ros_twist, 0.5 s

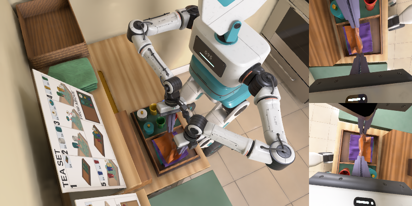R 414 115 132, 19 31 -93, 97 -21 13, 3. L 435 231 129, 15 -2 -99, -97 17 -15, 3. Base. Camera 765 457 1230, -29 -40 -87, -83 55 3

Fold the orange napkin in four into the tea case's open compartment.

right_twist: {linear: {x: -0.041, y: 0.007, z: -0.043}, angular: {x: -0.02, y: -0.11, z: -0.04}}
right_gripper: {position: 0.003}
left_twist: {linear: {x: -0.042, y: 0.008, z: -0.045}, angular: {x: -0.03, y: -0.12, z: 0.00}}
left_gripper: {position: 0.005}
cmd_vel: {linear: {x: 0.000, y: 0.000}, angular: {z: 0.000}}
